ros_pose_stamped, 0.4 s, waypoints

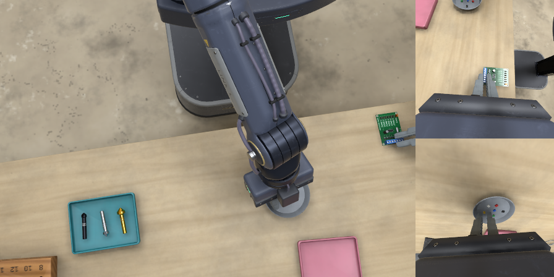R 605 -47 21, 41 12 -91, -26 96 0, 10. L 524 220 22, 0 -56 -83, -100 1 0, 7. Camera 592 -191 777, -17 3 -99, 15 99 1
right_pose: {position: {x: 0.6049, y: -0.0472, z: 0.0212}, orientation: {x: -0.130, y: 0.968, z: 0.031, w: 0.214}}
right_gripper: {position: 0.0097}
left_pose: {position: {x: 0.5236, y: 0.2200, z: 0.0216}, orientation: {x: 0.674, y: -0.678, z: 0.208, w: 0.208}}
left_gripper: {position: 0.0065}

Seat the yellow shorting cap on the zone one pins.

right_pose: {position: {x: 0.6048, y: -0.0470, z: 0.0194}, orientation: {x: -0.130, y: 0.968, z: 0.031, w: 0.214}}
right_gripper: {position: 0.0000}
left_pose: {position: {x: 0.5235, y: 0.2197, z: 0.0207}, orientation: {x: 0.674, y: -0.678, z: 0.208, w: 0.208}}
left_gripper: {position: 0.0000}
